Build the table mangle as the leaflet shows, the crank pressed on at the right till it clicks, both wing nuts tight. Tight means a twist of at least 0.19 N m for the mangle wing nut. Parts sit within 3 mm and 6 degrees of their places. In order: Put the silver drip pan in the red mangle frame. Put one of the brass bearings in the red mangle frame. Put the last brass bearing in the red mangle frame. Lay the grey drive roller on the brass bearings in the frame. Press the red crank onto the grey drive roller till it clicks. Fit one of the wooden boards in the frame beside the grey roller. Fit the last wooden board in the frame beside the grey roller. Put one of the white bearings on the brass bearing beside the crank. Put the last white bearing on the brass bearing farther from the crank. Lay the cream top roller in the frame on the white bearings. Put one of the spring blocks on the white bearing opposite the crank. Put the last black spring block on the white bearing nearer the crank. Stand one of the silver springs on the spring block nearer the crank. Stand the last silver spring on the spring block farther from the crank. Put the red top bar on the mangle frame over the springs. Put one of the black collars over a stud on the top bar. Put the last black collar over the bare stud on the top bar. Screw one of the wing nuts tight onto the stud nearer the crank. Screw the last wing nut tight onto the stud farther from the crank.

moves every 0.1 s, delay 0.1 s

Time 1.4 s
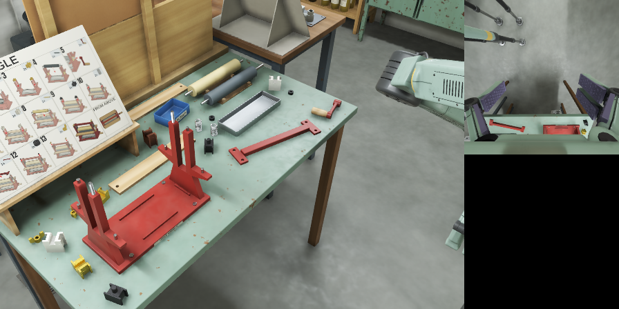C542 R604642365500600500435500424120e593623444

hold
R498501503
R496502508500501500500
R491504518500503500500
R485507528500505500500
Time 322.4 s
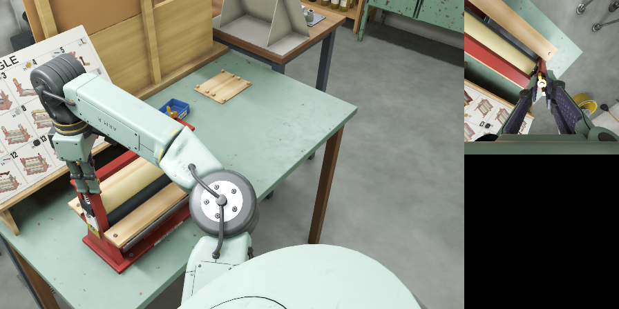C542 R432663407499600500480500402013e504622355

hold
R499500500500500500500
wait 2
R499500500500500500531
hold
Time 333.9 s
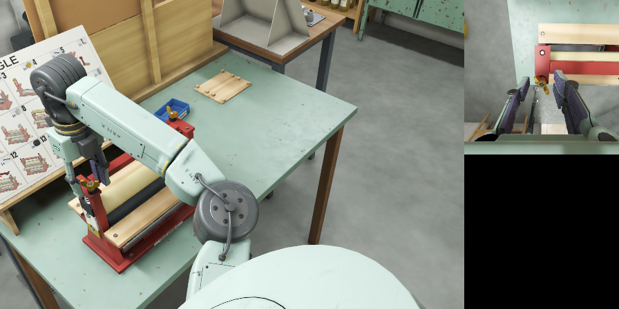C542 R432664407499600500563501577044e503635362

R500500500500501500460
R500500500500501500460
hold
hold
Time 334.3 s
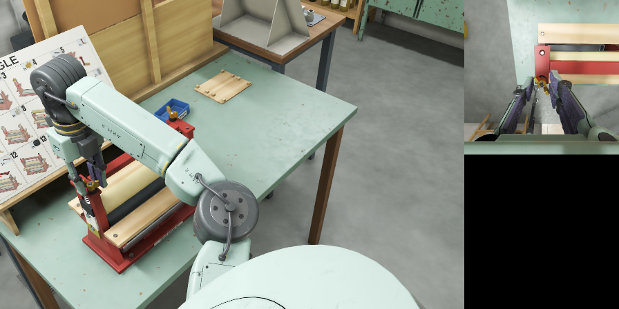C542 R432664407499600500564501577021e503635362

hold
hold
hold
hold
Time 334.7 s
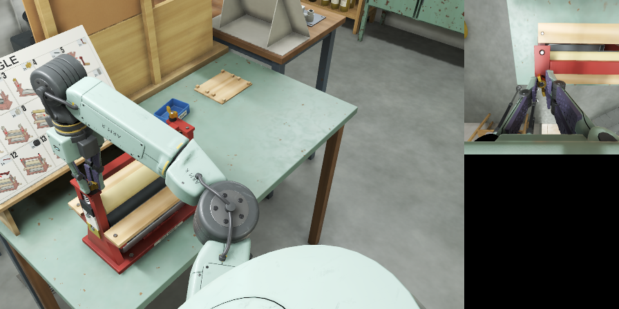C542 R432664407499600499564501577014e503635362

R500500500500503500500
R500500500500520500500
R500500500500538500500e500498500
R500500500500547500500
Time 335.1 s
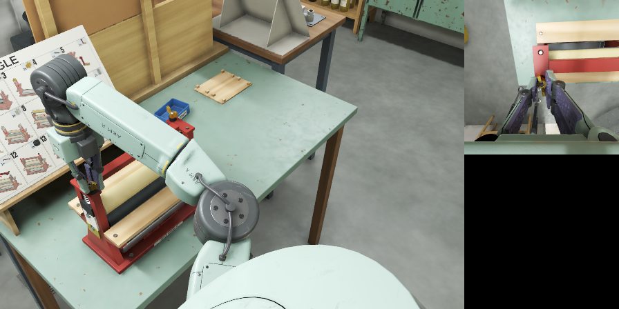C542 R432664407499600500578501563014e503635361

R500500500499549500500
R499500500499549500500
R499500500499548499500
R499500500500549499500
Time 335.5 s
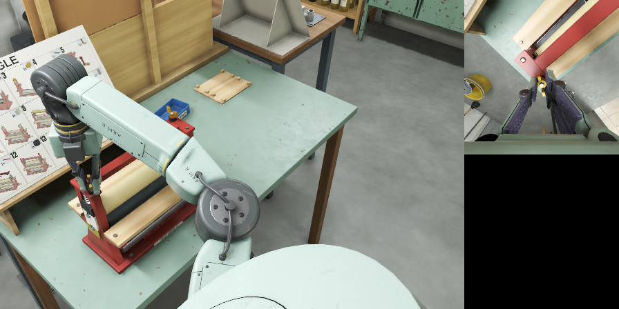C542 R432664407499600500600501496014e504632360

R499500500500549500500
R499500500500549500500
R499500500500547500500
R499500500500531500500
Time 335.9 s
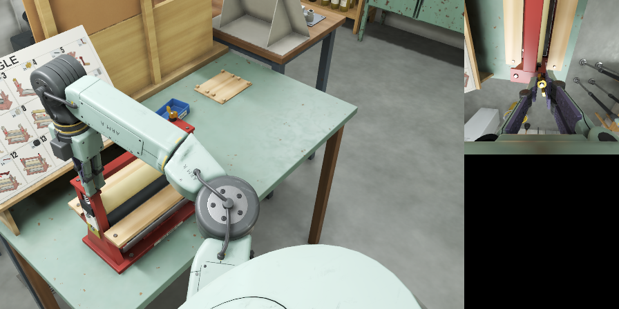C542 R432664407500600500574500433014e504629359

hold
hold
hold
R498500500499502500531
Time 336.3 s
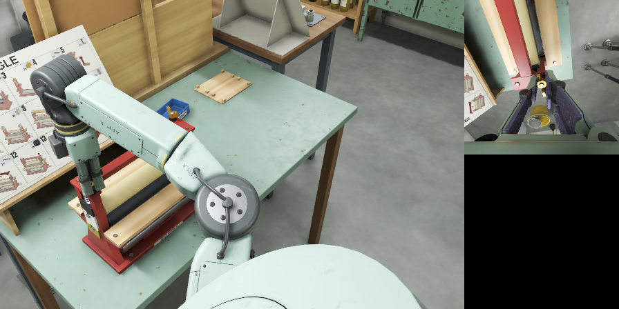C542 R432664407500600500561500421014e504628358

hold
R498500500500501500500
R500500500
hold
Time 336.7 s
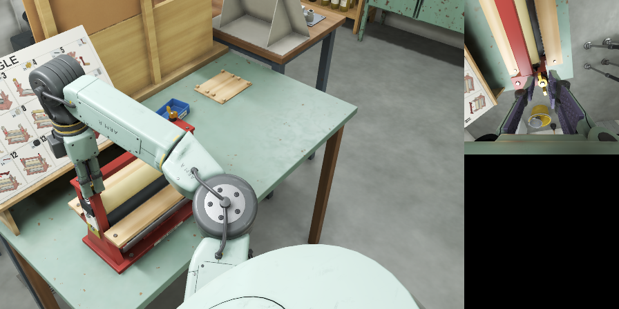C542 R432664407500600500560500420034e503628358

hold
hold
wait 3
R500496500
R500490500500500500535
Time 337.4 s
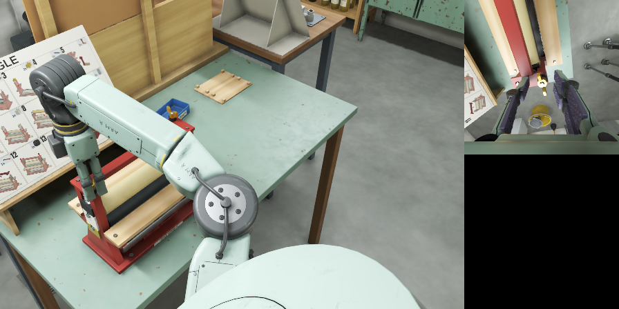C542 R432664407500600500560500420045e503628358

R500481499
R502476498
R508478494
R514484488
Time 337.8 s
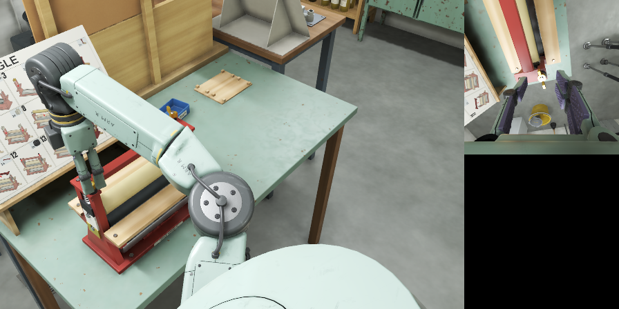C542 R432656407499600500560500420060e502624356

R522492481
R528497475e537505494
R533500473e540513495
R534501472e540515494
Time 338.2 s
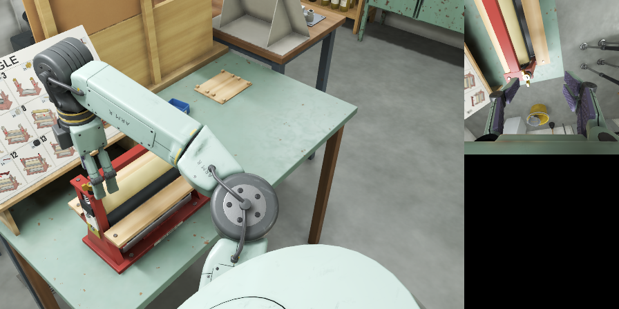C542 R442652398499600501560501420080e517625354

R531501474e535512492
R526500477e527512494
R518500484e517510496
R511500490
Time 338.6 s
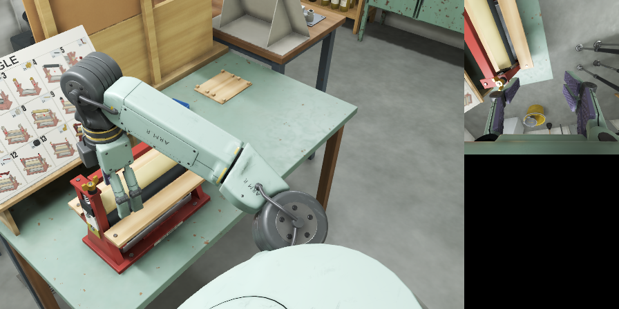C542 R455653388499600501560501420080e529630351

R505500495
hold
hold
R500501501
